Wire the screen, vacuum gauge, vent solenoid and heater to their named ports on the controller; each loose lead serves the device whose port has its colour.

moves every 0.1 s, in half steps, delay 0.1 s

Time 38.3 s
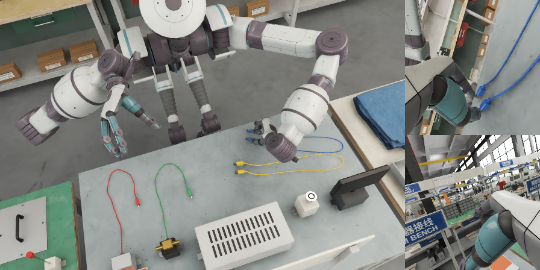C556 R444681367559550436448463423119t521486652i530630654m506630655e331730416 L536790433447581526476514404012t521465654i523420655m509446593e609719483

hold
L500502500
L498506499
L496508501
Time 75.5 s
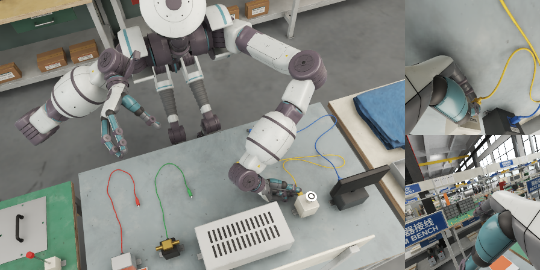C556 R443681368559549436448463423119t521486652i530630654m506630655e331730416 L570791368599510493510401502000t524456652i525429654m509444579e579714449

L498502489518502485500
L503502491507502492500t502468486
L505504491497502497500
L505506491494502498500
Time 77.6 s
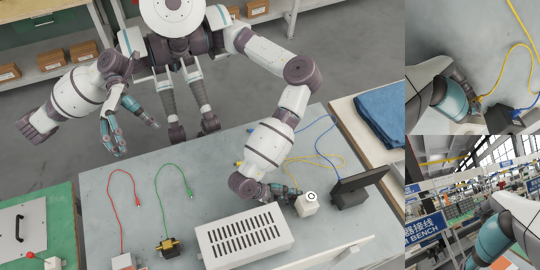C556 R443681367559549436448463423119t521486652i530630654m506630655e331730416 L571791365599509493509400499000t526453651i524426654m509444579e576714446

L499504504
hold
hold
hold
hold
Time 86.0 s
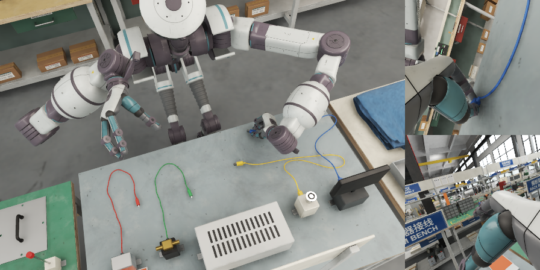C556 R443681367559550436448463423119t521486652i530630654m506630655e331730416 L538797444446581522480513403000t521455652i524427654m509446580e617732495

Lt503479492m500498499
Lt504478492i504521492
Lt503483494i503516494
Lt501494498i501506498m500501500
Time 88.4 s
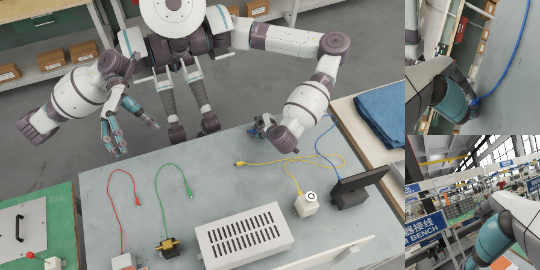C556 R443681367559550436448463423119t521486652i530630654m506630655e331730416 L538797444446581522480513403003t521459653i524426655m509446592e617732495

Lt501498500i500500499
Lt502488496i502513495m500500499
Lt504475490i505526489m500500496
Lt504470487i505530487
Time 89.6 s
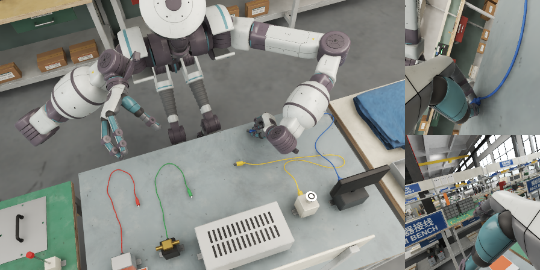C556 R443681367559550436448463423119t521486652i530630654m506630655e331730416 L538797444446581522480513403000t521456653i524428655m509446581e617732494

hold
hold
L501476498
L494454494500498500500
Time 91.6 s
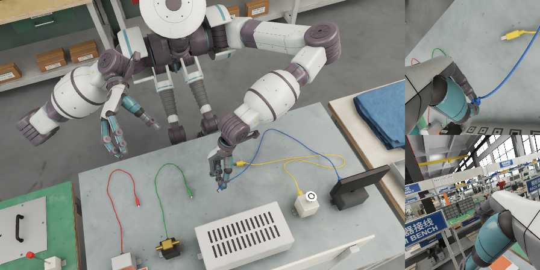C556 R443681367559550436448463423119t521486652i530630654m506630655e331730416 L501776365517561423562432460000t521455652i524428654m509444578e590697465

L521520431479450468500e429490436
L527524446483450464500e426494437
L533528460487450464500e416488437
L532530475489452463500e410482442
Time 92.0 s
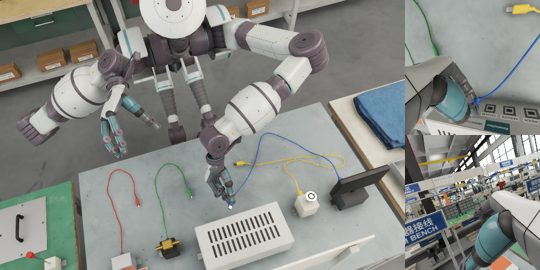C556 R444681367559550436448463423119t521486652i530630654m506630655e331730416 L508780356553547429554417486000t521455652i524428654m509444578e574695452

L532532492494452462500e419510441
L532536507496450463500e431534443
L533540522500450462500e439556443
L528538531503454465500e447560450
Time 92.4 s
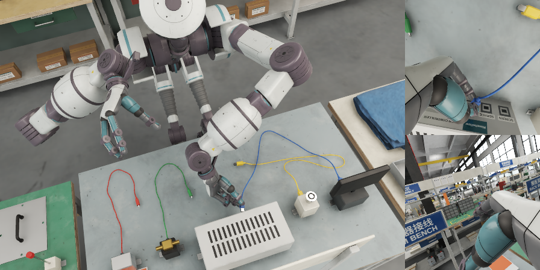C556 R443681367559550436448463423119t521486652i530630654m506630655e331730416 L517786358584527453532405503000t521455652i524428654m509444578e559700441

L519528517502468475500
L511516498501482485500
L506508494t507469487i506530486
Lt507472489i505527488
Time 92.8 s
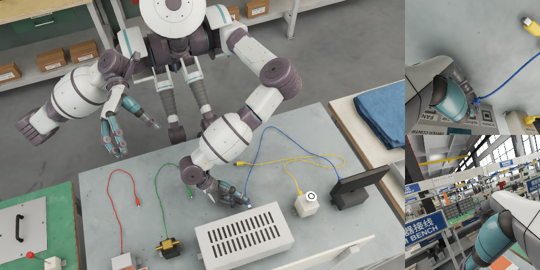C556 R443681367559550436448463423119t521486652i530630654m506630655e331730416 L520790360593517467520402506000t521456652i524428654m509444578e553707436

Lt506479493i504521492m500500499
Lt505486496i502514495
L502502501
L509502503501500498500t504485495
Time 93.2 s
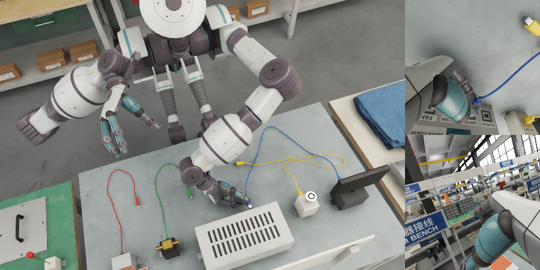C556 R443681367559550436448463423119t521486652i530630654m506630655e331730416 L520790360593517467520402506000t522457653i524428654m509444577e553707436

L523502506
L537502508503500497500e532514511
L546502507503500497500e542528512
L551504507502500494500t503482494i503516494m500500501e540522514
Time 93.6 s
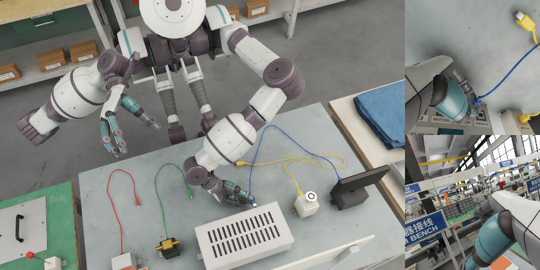C556 R443681367559550437448463423119t521486652i530630654m506630655e331731416 L527791361593516468518402504000t522457653i524428654m509444577e559710438

L550502502503498492500t503484495i503514495
L537504498504498493500
L522504493503500492500i502515495
L509502492502500494500
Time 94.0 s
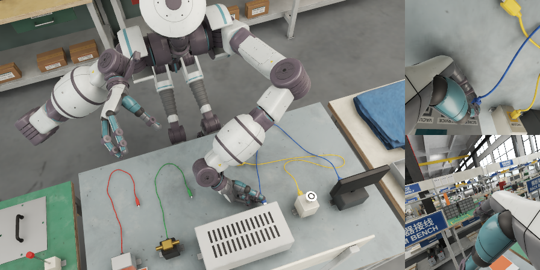C556 R443681367559549436448463423119t521486652i530630654m506630655e331730416 L536791361594512469513401502000t522457653i525428655m509444578e562711439

hold
hold
hold
L501498498
L501498496504500499500
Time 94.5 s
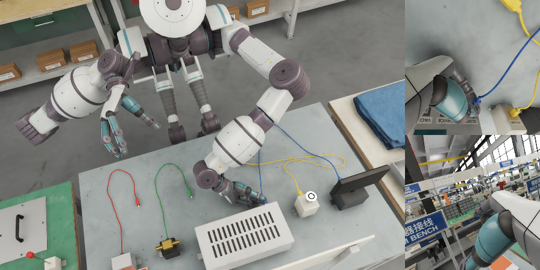C556 R444681367559549436448463423119t521486652i530630654m506630655e331730416 L536791361594511469512401501000t522457653i524428655m509444578e562711439

L502498494507500498500
hold
L503500497
L503500497t502485495
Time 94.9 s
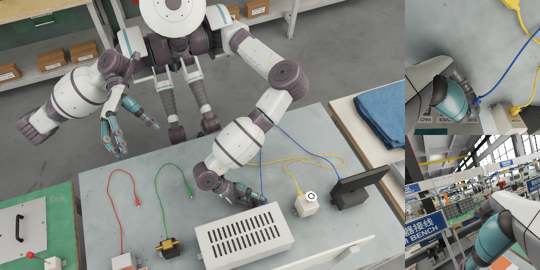C556 R443681367559550436448463423119t521486652i530630654m506630655e331730416 L536791360594511469511401498000t522457653i524428655m509444578e561711438

L501500496
L499500496
hold
L501500496
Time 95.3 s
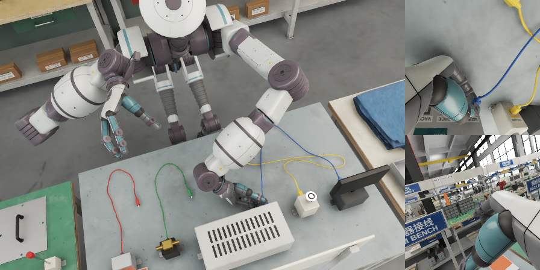C556 R443681367559550436448463423119t521486652i530630654m506630655e331730416 L536791359594511469511401498000t522457653i524428655m509444578e561712438

hold
L501500496
L502500494t502481494i503519493
L500500500t502482494i503518493
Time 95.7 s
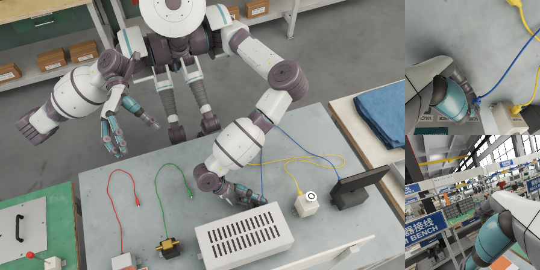C556 R443681367559549436448463423119t521486652i530630654m506630655e331730416 L536791359594511469511401498000t522456653i524428655m509444578e561712438

Lt502479493i504520492
hold
Li503520492
hold
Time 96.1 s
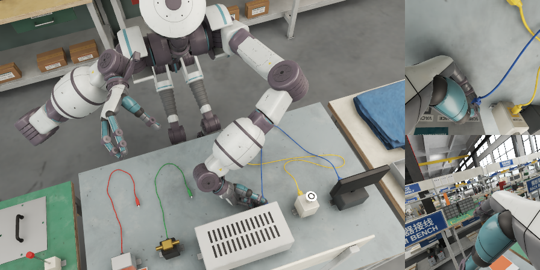C556 R444681367559550436448463423119t521486652i530630654m506630655e331730416 L537791359594511469511401498000t522456653i526428655m509444578e561712438

hold
Lt503482494i502518493
Lt503485495i502515495
L500500500t503484494i503516494
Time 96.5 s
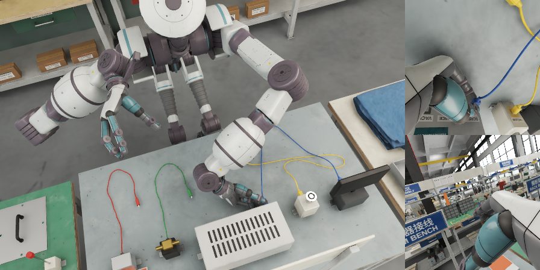C556 R443681367559550436448463423119t521486652i530630654m506630655e331730416 L536791359594511469511401498000t521456653i524428654m509444578e561712438

L498500499t504480493i504520492
L496502499t504479493i504521492
L493502496t503485496i502515495
L490500492t503485495
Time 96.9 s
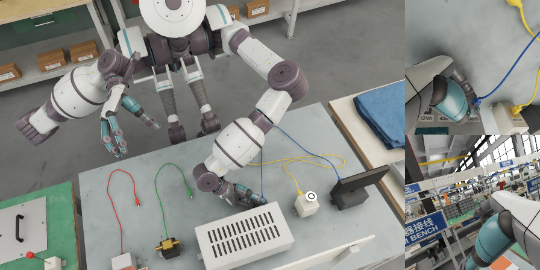C556 R443681367559550436448463423119t521486652i530630654m506630655e331730416 L536791358594511469511401498000t521456653i526428655m509444578e560712437

L489500494
L495502496503500499500t503481494i502519493
L503504499506500496500t503485495i502515494
L506502500509502492500t503483494i503517493
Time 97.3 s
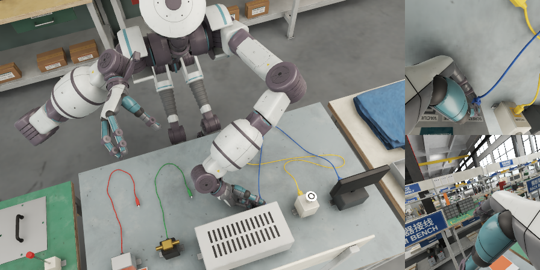C556 R444681367559550436448463423119t521486652i530630654m506630655e331730416 L535791358595510470510401497000t522457653i524428655m509444578e558713436

L508502501511502493500t503479493i504520492
L507502498503500497500t503476491i504524490
L502502494490500505500t503472489i504527488
L501502492485500507500t505467486i506531485
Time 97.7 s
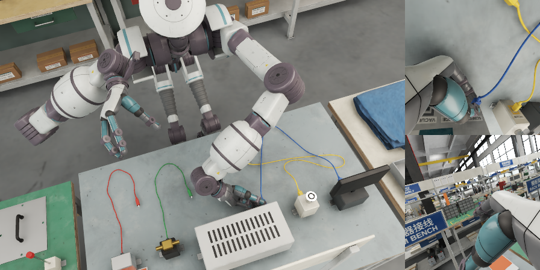C556 R443681367559549436448463423119t521486652i530630654m506630655e331730416 L535791357595510470509401494000t522456653i524428654m509444578e559713437

L503500491498500499500t504466485i506533484
L503500491509500492500
L504502489503500499500i506533484
L508502490494500504500
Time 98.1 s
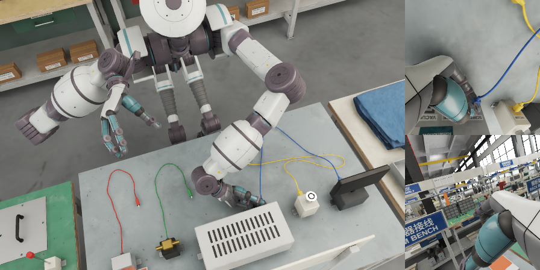C556 R443681367559549436448463423119t521486652i530630654m506630655e331730416 L535791356595510470509401496000t522456652i525428654m509444578e558713436

L508500494494502504500
hold
hold
hold
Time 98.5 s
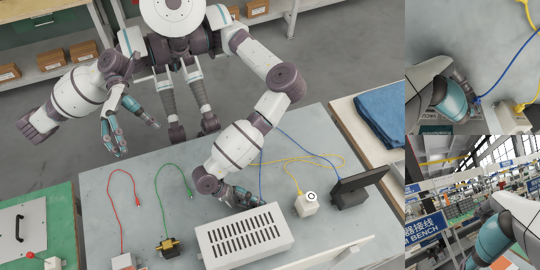C556 R443681368559549436448463423119t521486652i530630654m506630655e331730416 L536791356594511469511401498000t522455652i525428654m509444578e559713437

hold
hold
L511500487
L515500480e499498497
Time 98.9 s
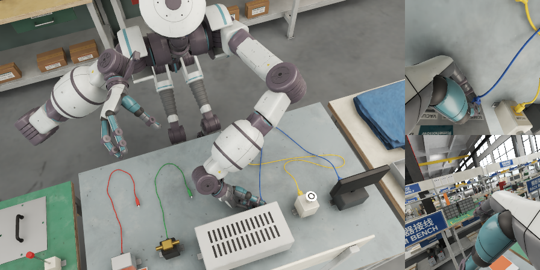C556 R443681368559549436448463423119t521486652i530630654m506630655e331730416 L536791356594511469511401498000t522455652i525428654m509444578e559713437

L519500475498500499500e496498499
L520500473
L522500472
L520498473
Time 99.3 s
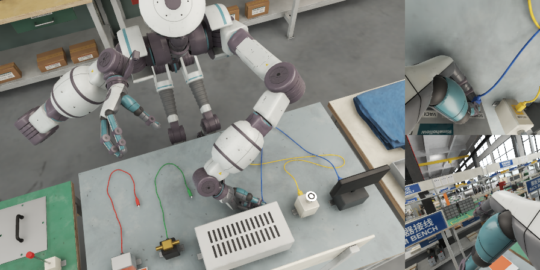C556 R443681368559549436448463423119t521486652i530630654m506630655e331730416 L537791354595511470511401498000t525454652i525427654m509444578e558713436

L519500475
hold
hold
L519500481
L515500486
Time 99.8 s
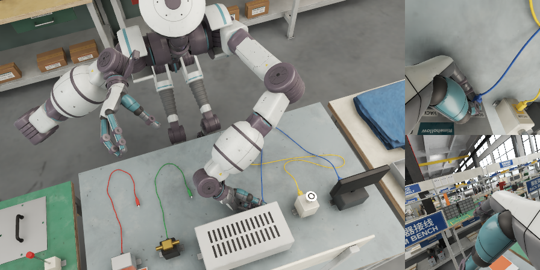C556 R443681368559549436448463423119t521486652i530630654m506630655e331730416 L537791354595511469511401498000t526454652i525427655m509444578e558714436

L511500493
L507500498
L504500501
L502500501
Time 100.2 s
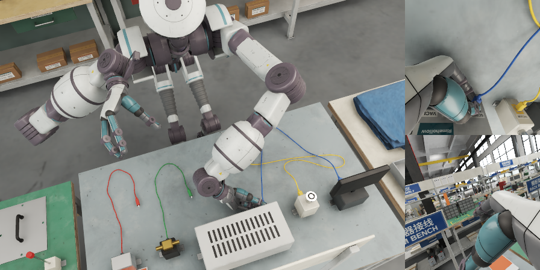C556 R443681367559549436448463423119t521486652i530630654m506630655e331730416 L537791354594511469511401498000t524454652i524427655m509444578e559713436

hold
hold
L501500503
L501500504
L501500504
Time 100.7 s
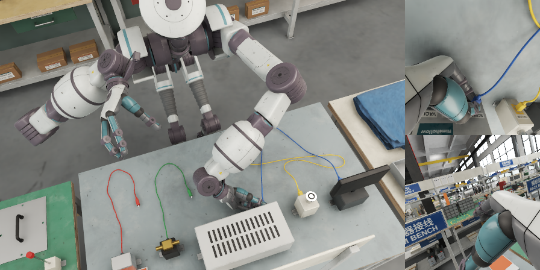C556 R443681367559550436448463423119t521486652i530630654m506630655e331730416 L537791355594511469511401499000t523454652i524427655m509444578e559713437

hold
hold
Lt501483494i503519493
L498498506t501500500i500501500
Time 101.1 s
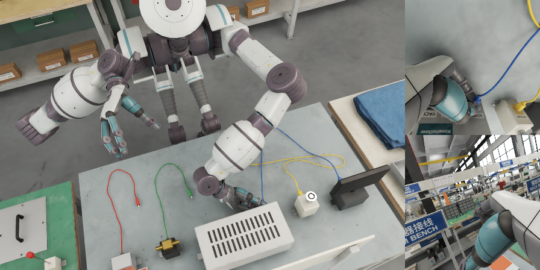C556 R443681367559550436448463423119t521486652i530630654m506630655e331730416 L537791355594511469511401499000t523454652i524427655m509444578e559713437

L485492518t500501500i500499500
L471482536501502503500e500476506
L458466568498512512500t500501500i500501499
L455450595495524521500i500501499
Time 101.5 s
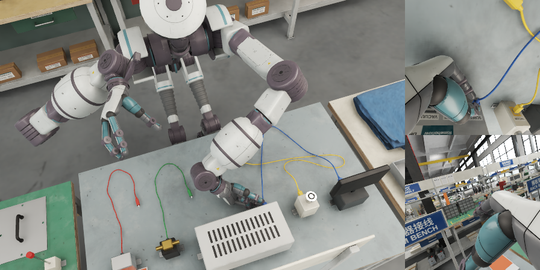C556 R443682367559550437448464423119t521486652i530630654m506630655e331730416 L531788362593514465514401499000t523455652i524425655m509444578e562708439

L462448612495532532500t500504501i500498500m500500502
L469452616498536537500t499504501m500503506e612466593
L475458612499540540500t499504501m500502510e614478604
L477464606503542541500m500503508e614494613
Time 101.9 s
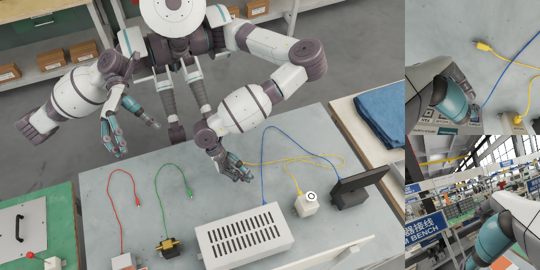C556 R444681367559549437448463423119t521486652i530630654m506630655e331730416 L522778385574534442538408495004t522459653i524423655m509446584e585701458

L484472598507542541500t499502500m500500507e610512618
L489478589509540541500m500499505e602524621
L493484578512540540500m500500503
L494488568514542539500m499499502
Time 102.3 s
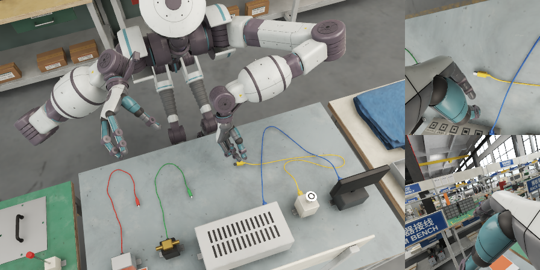C556 R444681367559549437448463423119t521486652i530630654m506630655e331730416 L517774406536556426559425472006t522461653i524423655m509446592e606705483

L498494554519542538500
L503500541521542537500m500499501
L506504527524542536500
L509508518524544534500
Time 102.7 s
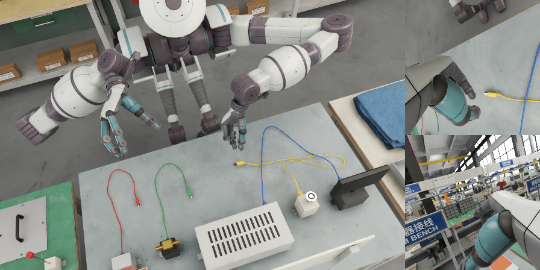C556 R444681367559549436448463423119t521486652i530630654m506630655e331730416 L516774414501570429563444446006t521461653i524423655m509445593e618717502

L511512504527544532500e514546515
L513516494530542529500e502540488
L514520484533542526500e489534458
L515524474535542522500
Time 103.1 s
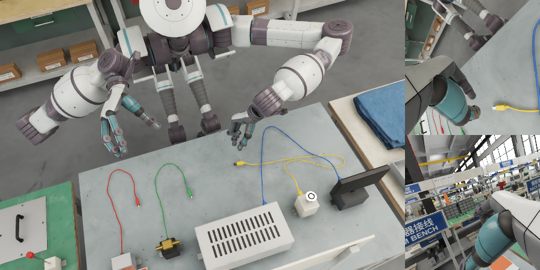C556 R443681367559550436448463423119t521486652i530630654m506630655e331730416 L518778414462581454548475416007t521461653i524423655m509445593e619726501

L517526463535542520500
L516532459537542517500
L515534455538542513500e446532393
L514536454537540510500e437526392
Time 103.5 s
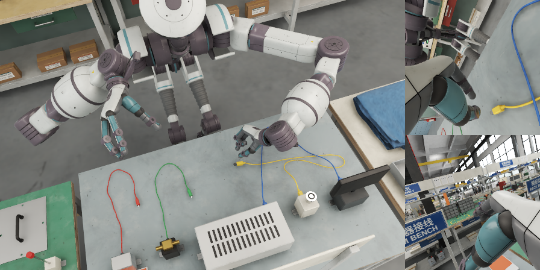C556 R444681367559550436448463423119t521486652i530630654m506630655e331730416 L520784409445582487524500403007t521461653i524423655m509445593e610733481

L508534465527528507500
L503528480514516503500
L503516492504506499500
hold
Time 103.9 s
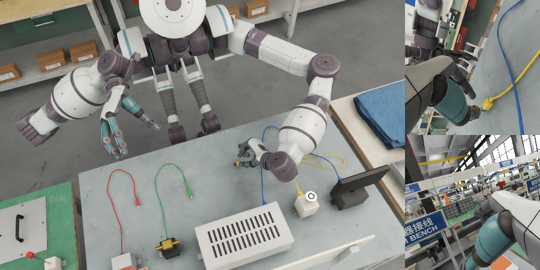C556 R444681367559550436448463423119t521486652i530630654m506630655e331730416 L521789405441581506510514402007t521461653i524423655m509445593e603737470

L500500500501500498500
hold
hold
hold
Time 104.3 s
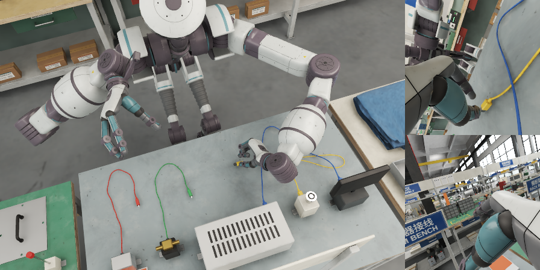C556 R443681367559550436448463423119t521486652i530630654m506630655e331730416 L521789405442581506510515402007t521461653i524423655m509445593e602737469

hold
L502502501t500504500i499496500
L505506498498500499500
L508510496
L505510498
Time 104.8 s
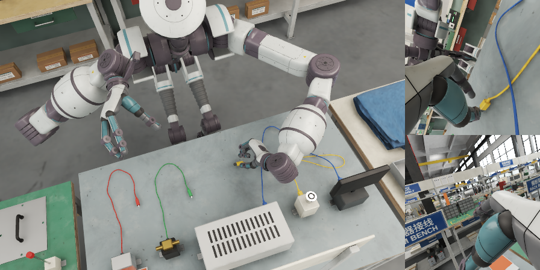C556 R443681367559550436448463423119t521486652i530630654m506630655e331730416 L522791404442581506510514401012t521465653i523420655m509445593e603738470

L503510499
L500510500
L500512500
L500512500e500500500
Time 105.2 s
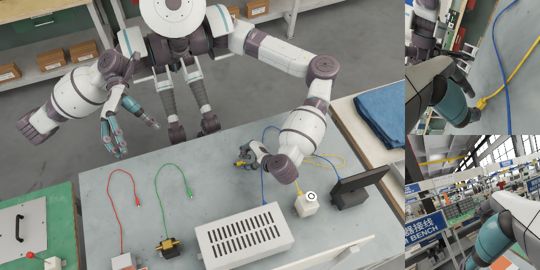C556 R443681367559550436448463423119t521486652i530630654m506630655e331730416 L523793404442581506510514401012t521465653i523419655m509445593e603739470

L500512500e500498500
L500512500
L500512500
L500510500
